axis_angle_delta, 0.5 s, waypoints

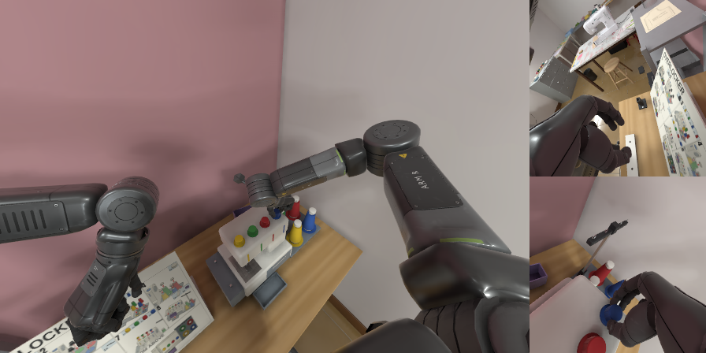R 448 -206 269, 0 1 -100, 52 -85 0, 19, tips 13 29 124, 23 63 125, 5 63 124, -10 41 62, -22 40 56. L 254 191 383, 0 0 -100, 66 -75 0, 35, tips 16 -22 124, 24 -71 126, 6 -72 125, -10 -40 66, -22 -40 59. Base. Camera 72 -28 781, 72 -26 -64, -33 -94 0

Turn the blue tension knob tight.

right position: 0.0 0.0 0.1; rotation: 0.00 0.01 -1.00 60.8; gripper: 0.4; thumb: 0.5 2.7 -1.0; index: -0.2 -1.4 -0.5; middle: 0.0 -1.2 -0.5; ring: 0.0 0.1 -0.4; little: 0.0 0.1 -0.4
left position: 0.0 0.0 0.1; rotation: 0.15 0.07 0.99 0.5; gripper: 3.4; thumb: 0.0 0.0 0.0; index: 0.0 0.1 0.0; middle: 0.0 0.0 0.0; ring: 0.0 0.0 0.0; little: 0.1 0.0 -0.1
base: 0.0 0.0 0.0
